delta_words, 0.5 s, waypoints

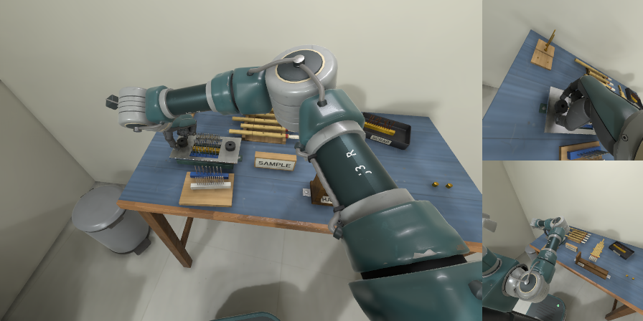R -183 459 459, -1 100 1, 42 -1 91, 20, tips 12 23 124, 16 70 125, 6 45 63, -10 42 56, -22 41 51. Base. Head -8 50. Camera 515, 0 77 64, 100 0 0

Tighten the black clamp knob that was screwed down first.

R up 18 tipaway 0 open 4t502496501i499504500m500499511r500498507l501498507 B500500500
